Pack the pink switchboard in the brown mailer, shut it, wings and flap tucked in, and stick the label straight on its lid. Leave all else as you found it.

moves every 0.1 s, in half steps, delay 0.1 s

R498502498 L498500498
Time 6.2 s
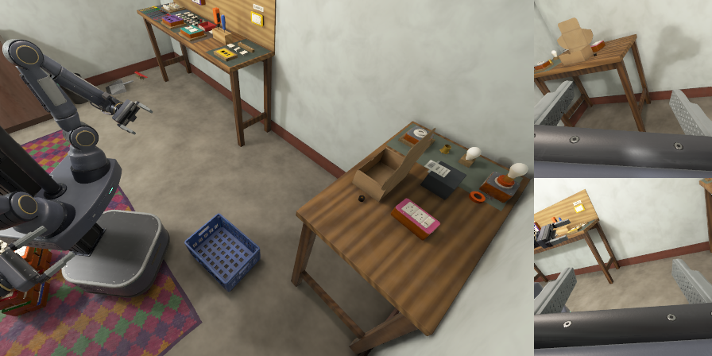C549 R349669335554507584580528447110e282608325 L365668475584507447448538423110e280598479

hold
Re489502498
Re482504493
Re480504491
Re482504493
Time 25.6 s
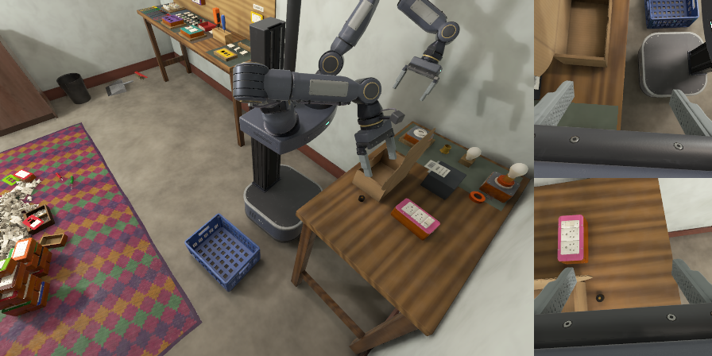C549 R592640380535582454421500439110e493583402 L649640484462586467435500576110e618561553

B515503501
B508502501
hold
hold
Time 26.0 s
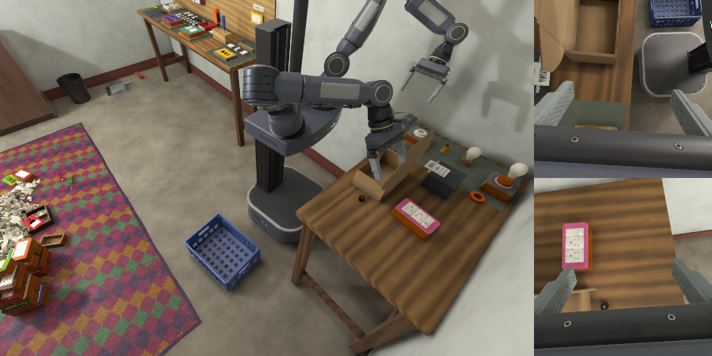C549 R596640378535582455421500439110e497583399 L653640481462586467435500576110e622561551

hold
hold
R502502500 L502500498500500500460
R516512499504500501500 L507508482500496502460
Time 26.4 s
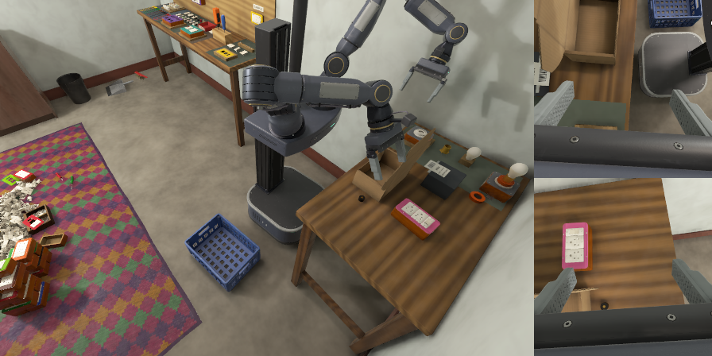C549 R596640378535582455421500439110e498584399 L653641481462586467435500576110e622561551

R536526496511502504500 L516518463499494504460
R565550490519502507500 L534536431499490504500
R589570488524502510500 L548550408500486500500
R598584492527502513500e624580457 L556558396502490489460
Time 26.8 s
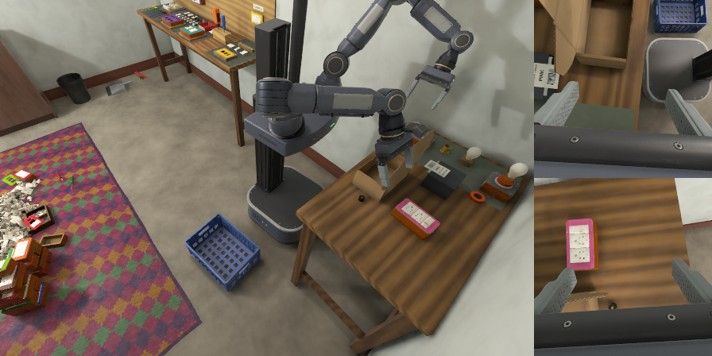C549 R608650376531588465420504440110e512592391 L659647468462586465430498572085e633567543

R595586499525502516500e629582473 L557556400507496481460
R593592508522502518500e630582489 L546550406515506479460
R590592512517500517500 L532538421519514482472
R587596519515500516500 L517522448516514487500
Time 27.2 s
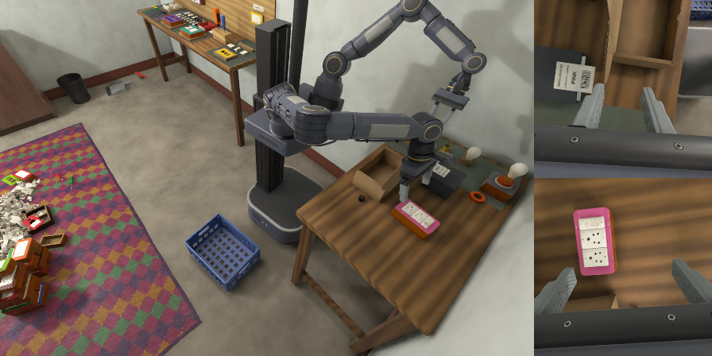C549 R628669376519596480419503442110e538608388 L669658449472592474433500574028e642576524

R581592520511500514500 L508508476
R560570520506500511500 L502500498
R544548516503498508500
R519524507
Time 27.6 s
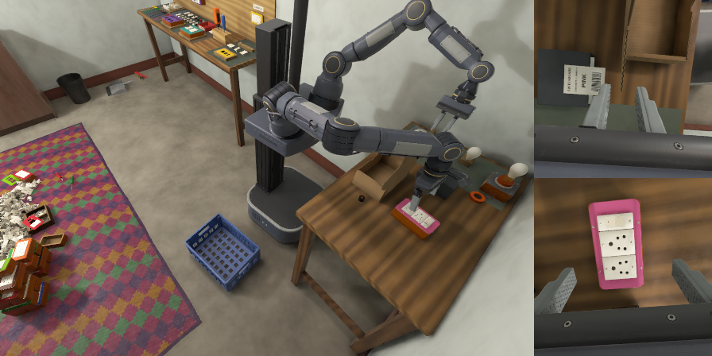C549 R641684379510599486419500441110e557620394 L670659446474594478435500576028e642578520

hold
hold
hold
hold
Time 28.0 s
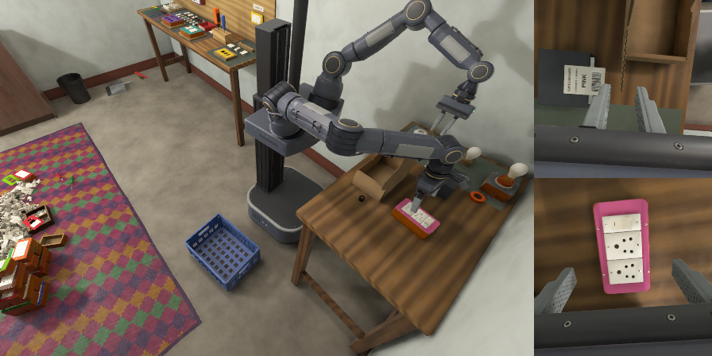C549 R642686380510598486419500441110e558621394 L670659446474594477435500576028e642578520

hold
R500496502 L498498502
R502494502 L501496504
hold
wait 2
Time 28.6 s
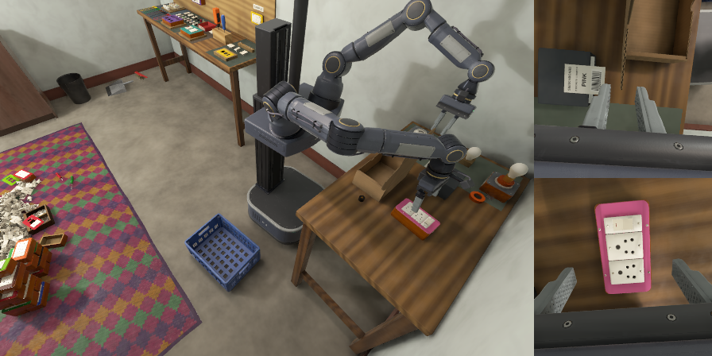C549 R643685380510598486419500441110e559620394 L670659446474594477435500576028e642578520

R498510500500500500492
R498526498500500500489
R499546494
R499560492500502500500
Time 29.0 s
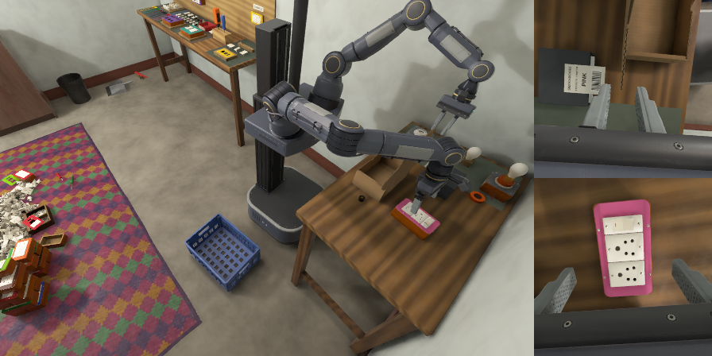C549 R643690379510599486419500441101e559623394 L670659446474594477435500576028e642578520

R501568492
R503568491
R505560493
R503550493
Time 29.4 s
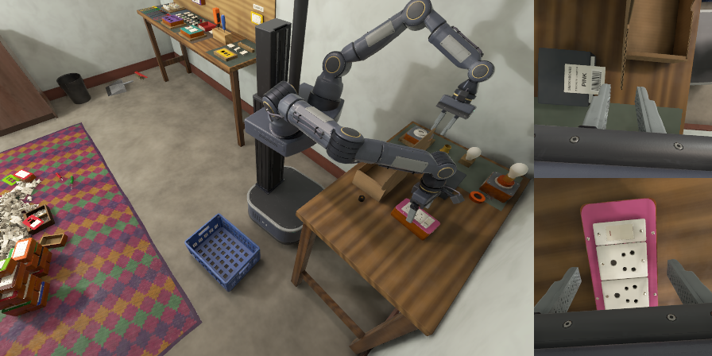C549 R644704377510599486419500442099e561631395 L670659446474594477435500576028e642578520

R501534496
R500520498
hold
hold
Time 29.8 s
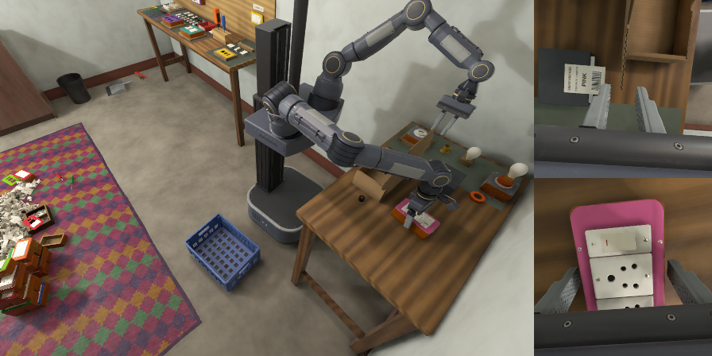C549 R644709376510599486419500442099e562634395 L670659446474594477435500576028e642578520

R498498500
R498498500500500500471
hold
hold
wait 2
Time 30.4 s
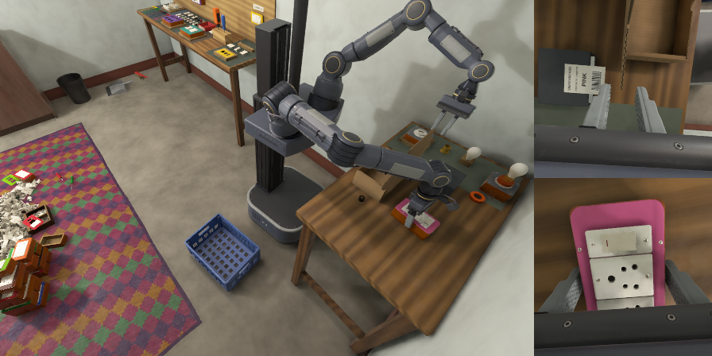C549 R644709376510599486419500442081e562634396 L670659446474594477435500576028e642578520

hold
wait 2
R498484500
R496468501
R481452493500502498500
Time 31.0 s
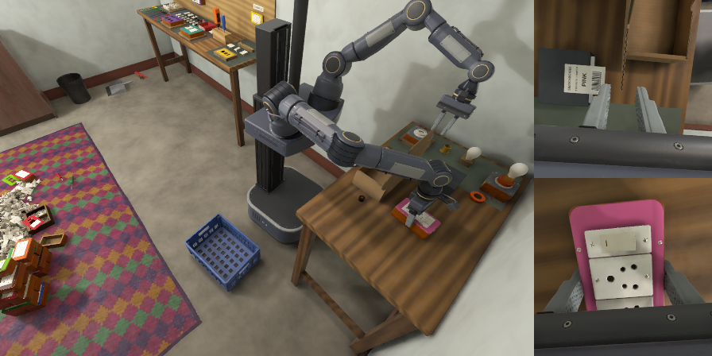C549 R644707376510599486419500442081e562632395 L670659446474594477435500576028e642578520

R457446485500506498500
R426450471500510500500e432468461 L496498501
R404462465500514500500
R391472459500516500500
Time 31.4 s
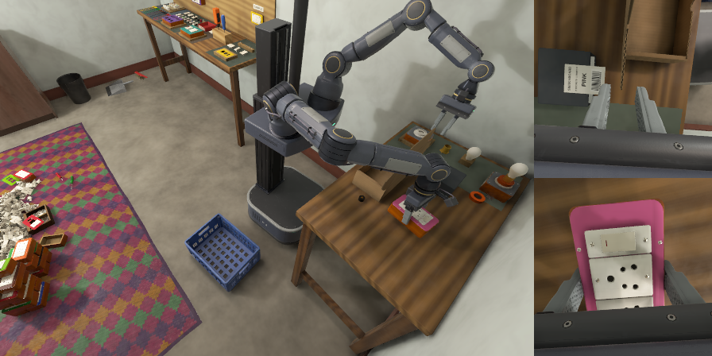C549 R631697371509598485415500447081e548625388 L670659446474594477435500576028e642578520

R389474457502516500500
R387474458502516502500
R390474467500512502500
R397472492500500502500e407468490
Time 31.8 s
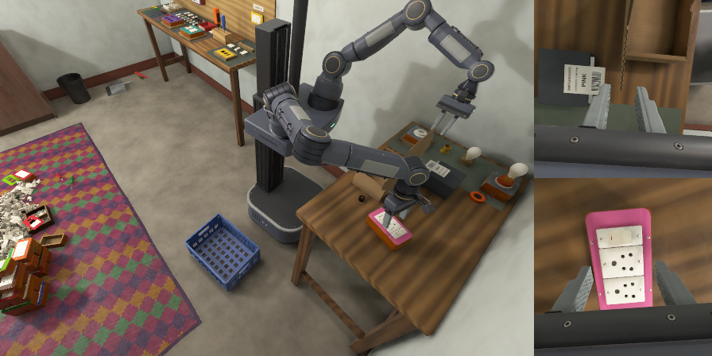C549 R608692363508598484410500457070e527618383 L670659446474594477435500576028e642578520

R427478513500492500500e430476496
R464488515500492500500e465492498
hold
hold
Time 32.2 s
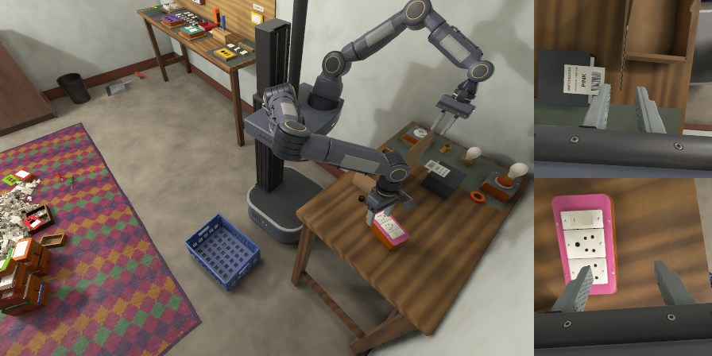C549 R599690365509598485412500453070e518615383 L670659446474594477435500576028e642578520

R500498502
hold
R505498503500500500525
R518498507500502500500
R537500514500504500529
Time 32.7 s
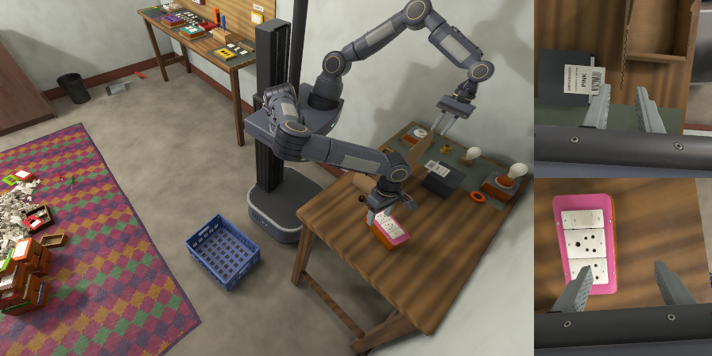C549 R600690365508599485412500453070e519615383 L670659446474594477435500576028e642578520

R556506518500506500500
R560520516500506500500
R544546506
R526568497
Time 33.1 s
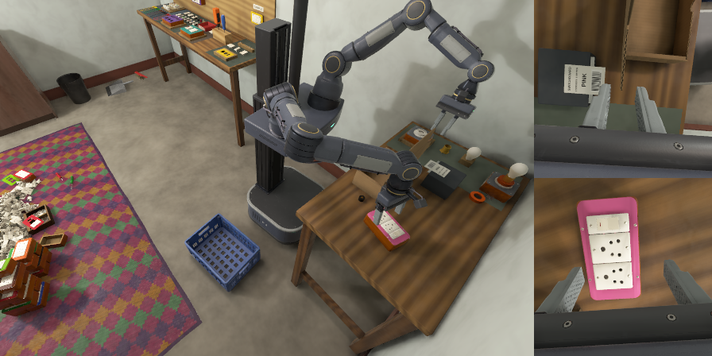C549 R610693368507599485410500456099e530619383 L670659446474594477435500576028e642578520

R511576492
R505564493
R501542496
R500524498
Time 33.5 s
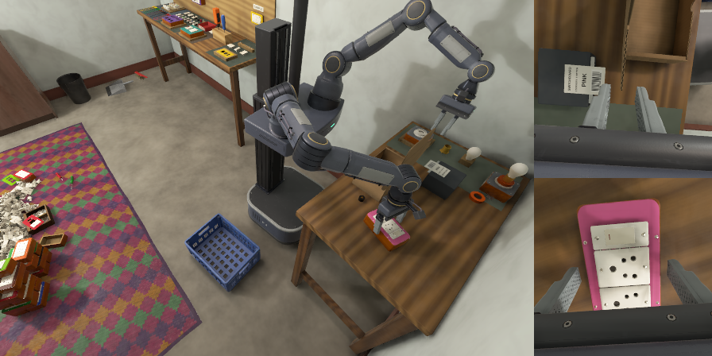C549 R613707366507599485410500456099e534627383 L670659446474594477435500576028e642578520

R500508498
hold
hold
R498498502500500500471
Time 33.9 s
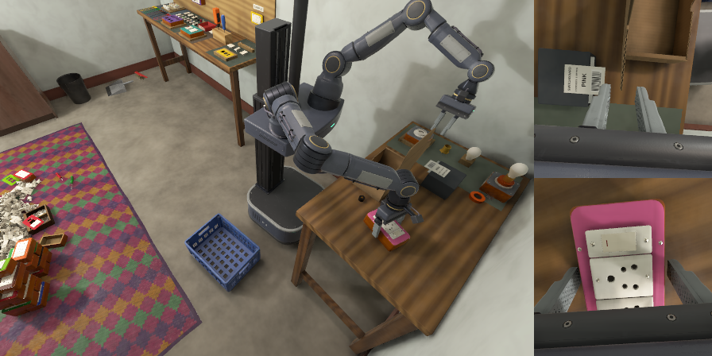C549 R613709366508599485410500456099e534627383 L670659446474594477435500576028e642578520

hold
hold
hold
hold
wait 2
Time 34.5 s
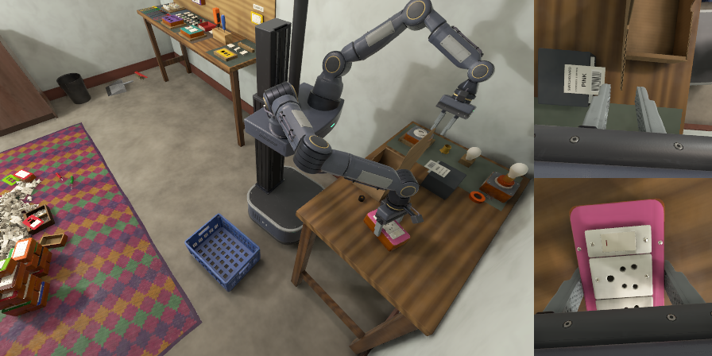C549 R613709366507599485410500456081e534627383 L670659446474594477435500576028e642578520

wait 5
R500498502
hold
hold
R498498502
hold
hold
R498488502e500500500
R498472502e494496499
R484452499
R465438496498498500500
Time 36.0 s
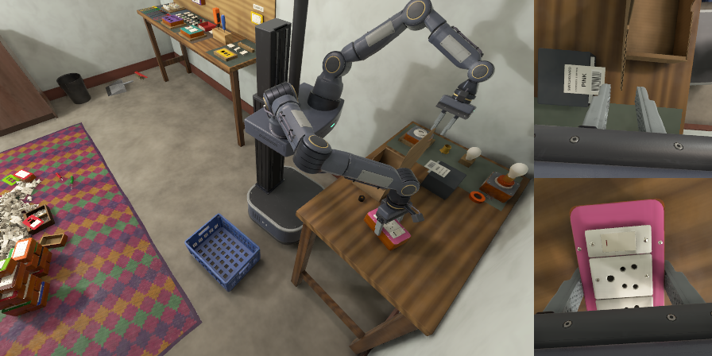C549 R613706366508599485410500456081e532626383 L670659446474594477435500576028e642578520

R436436495498492500500
R415440501500486500500
R409450527502476500500
R419456555502466500500
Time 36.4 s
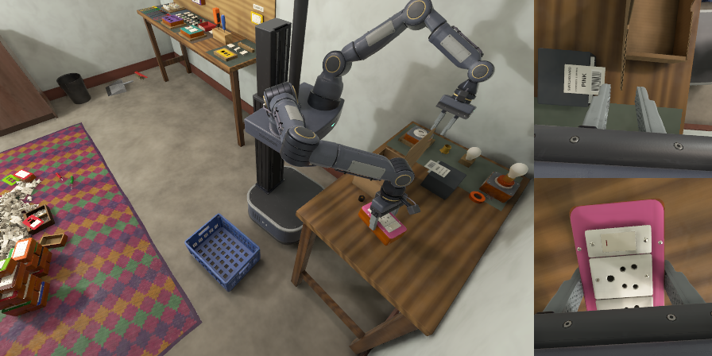C549 R599694366509598485413500450081e516615382 L670659446474594477435500576028e642578520

R427458580500458500500e421458514
R434458593500454500500e426460517
R436458597500452500500e433460522
R437458599500452502500e438460526
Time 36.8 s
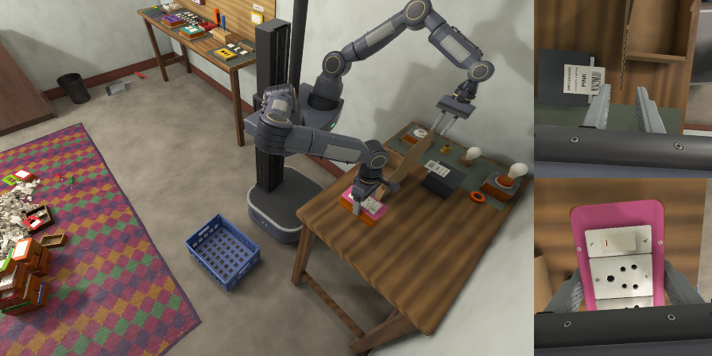C549 R585686382513598488432500427081e500606386 L670659446474594477435500576028e642578520

R439460599500452502500e440464527
R446460597502450500500
R482472589502448500500
R524486577502446500500
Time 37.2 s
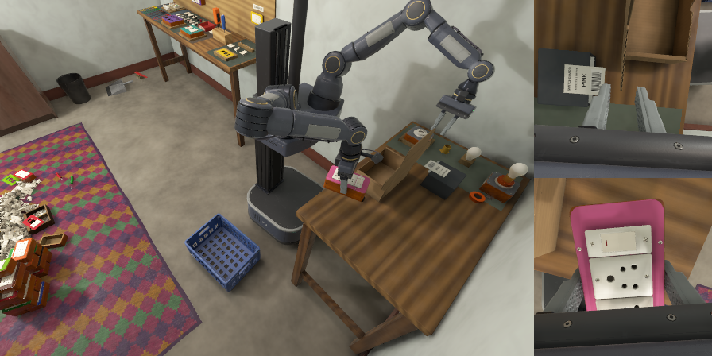C549 R574678401516598493461500408081e490599392 L670659446474594477435500576028e642578520

R569500567500444502500e583532467
R594508560500444500500e613544463
R606512558500444500500e625548469
R606512558500444498500
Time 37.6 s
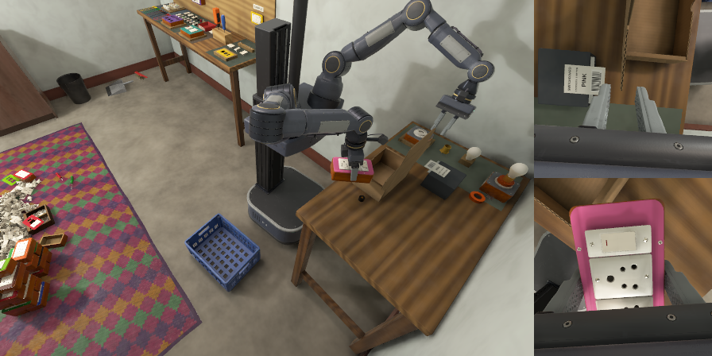C549 R589679414517599500499500400081e511606385 L670659446474594477435500576028e642578520

R608512558500442498500
R606512556500444498500
R606512556500444500500e623546516
R601512555500446500500e614546524
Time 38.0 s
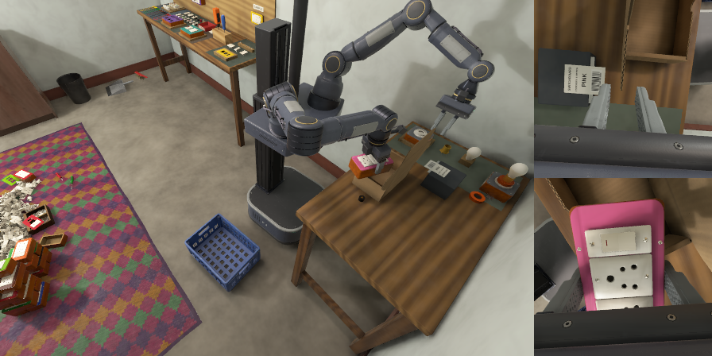C549 R611682426516599507539500408081e537615386 L670659446474594477435500576028e642578520

R583510544500456498500
R558506530500468498500
R529500515500482498500
hold
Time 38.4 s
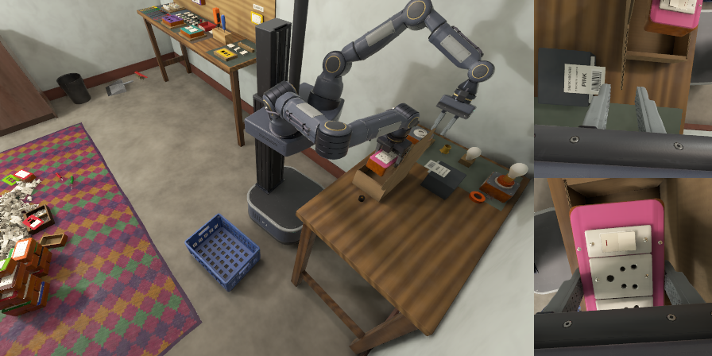C549 R627684433513599511564500423081e551620390 L670659446474594477435500576028e642578520

hold
R498498500
hold
R500506498
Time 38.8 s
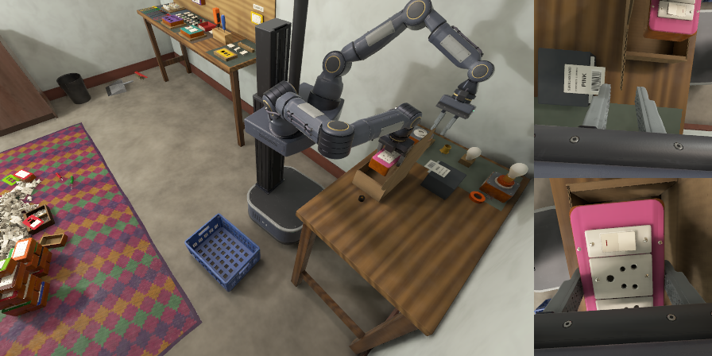C549 R627684434513599511565500424081e551620390 L670659446474594477435500576028e642578520

R499518496
R501538496
R501556496502500500500
R501568496
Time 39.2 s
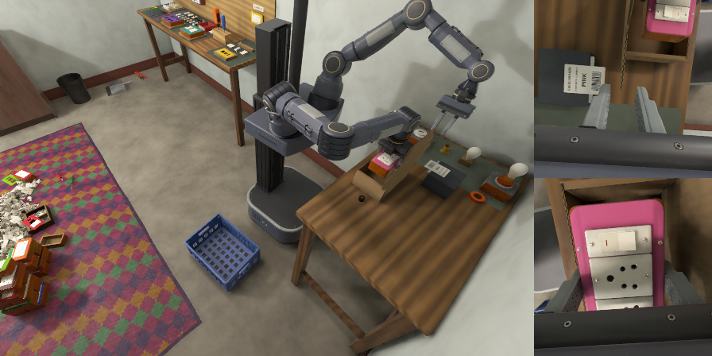C549 R628690433513599511565500424081e552624390 L670659446474594477435500576028e642578520

R500568498e504546497
R498562500
R498554502
R498538500
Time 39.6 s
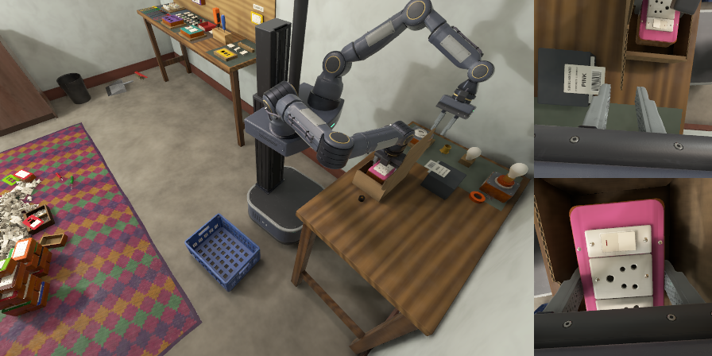C549 R628704432513598512565501424081e552632390 L670659446474594477435500576028e642578520

R498522500500500500510
R498508500500500500508
hold
hold
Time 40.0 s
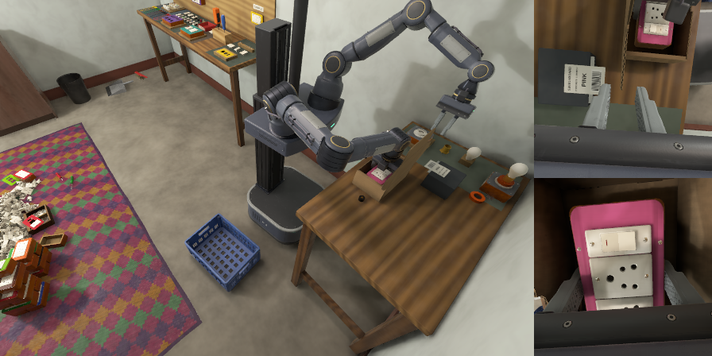C549 R628708432513598512565500424081e553633390 L670659446474594477435500576028e642578520

hold
hold
hold
R498486500
R498472500
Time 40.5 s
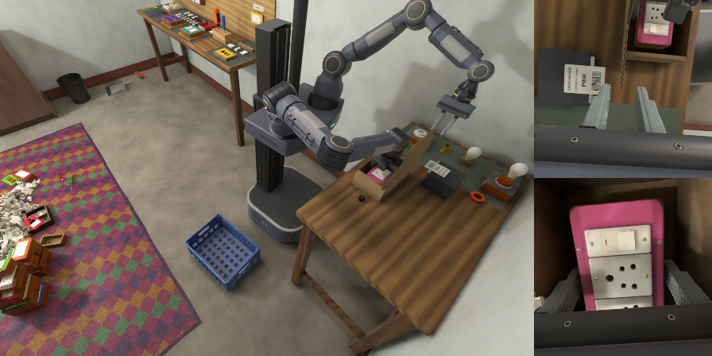C549 R628708432513598512565501424089e553633390 L670659446474594477435500576028e642578520

R496446501
R492426501e494464499
R484408493e479454494
R475408484500500500495e470452491
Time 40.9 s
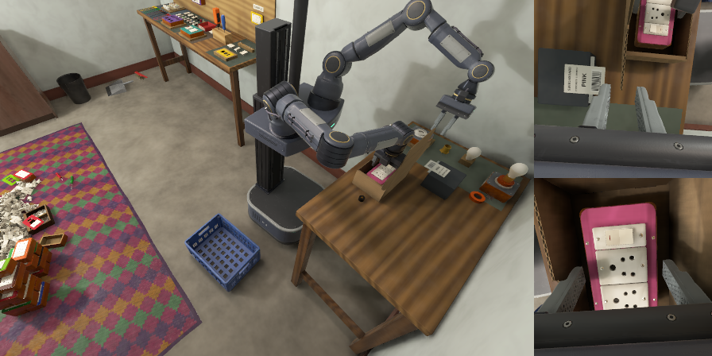C549 R627696432513598512565500424089e550625389 L670659446474594477435500576028e642578520

R462412472e453452486
R450418462500500500470e438456483
R443426453e432462484
R440430448500500500460e428464487 L498498500
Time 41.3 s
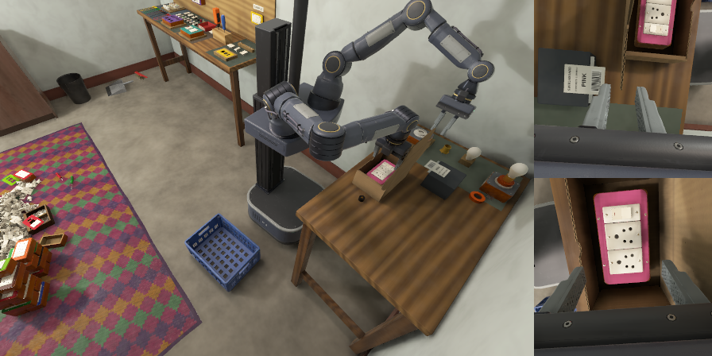C549 R619679426514598512565500424072e538616386 L670659446474594477435500576028e642578520

R435438445500500502470e425468489
R434442439500500502480e421472492
R446450437502500498500e426484493
R462456428505500493500e434498494
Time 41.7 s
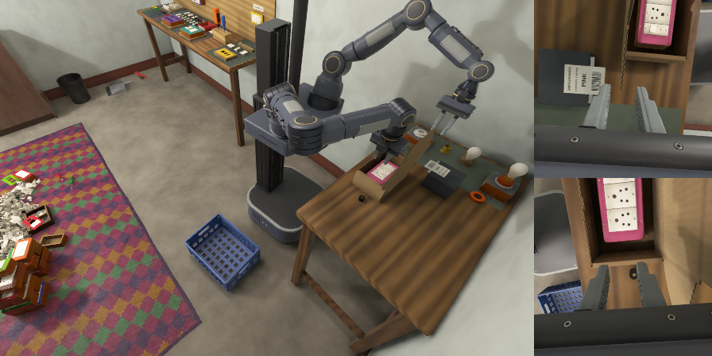C549 R607666414513598512565500424031e522610384 L670659446474594477435500576028e642578520

R487468419510500488500
R510478411514500485500
R517486424514500485500
R514492445510500488497
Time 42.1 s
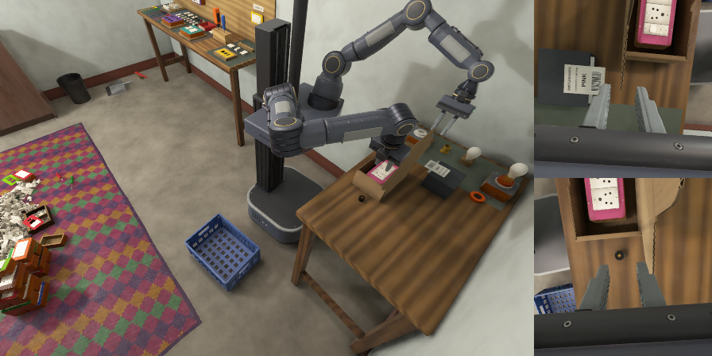C549 R605660397522596519565500424031e514614383 L670659446474594477435500576028e642578520

R508496474505500493500
hold
hold
R500498502
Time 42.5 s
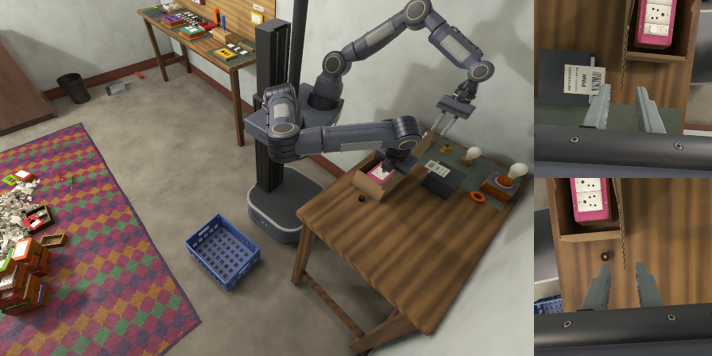C549 R606659392526594523565500424028e513616382 L670659446474594477435500576028e642578520

hold
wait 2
R501506504 L496508501
R503516506500500500495 L493518497500500500495
R508532509 L489534494
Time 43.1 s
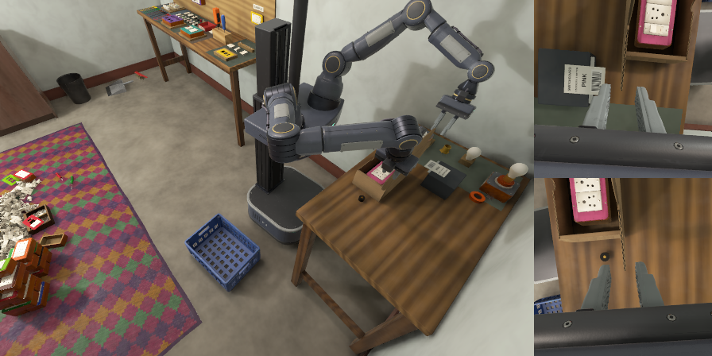C549 R607660392526594522565500424028e514616382 L670660446474594477435500576028e643578519

R512542510500500500491 L486544490500500500490
R512548512 L484548489
R512542512 L486542490
R508532511 L489532494
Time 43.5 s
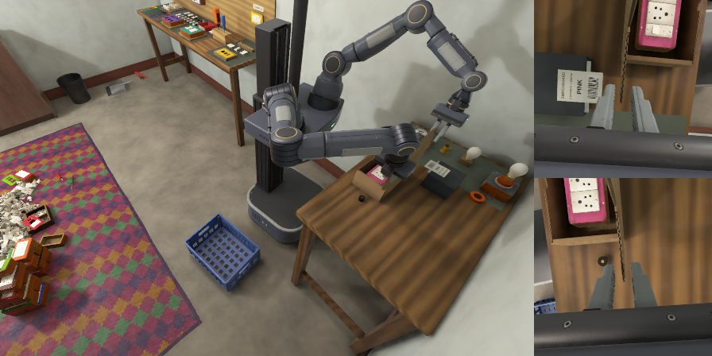C549 R609669393526594523565501424019e516621381 L667669443474594478435500576018e644581516

R505520507500498500482 L491522497500500498482
R501510504 L496510499
hold
hold
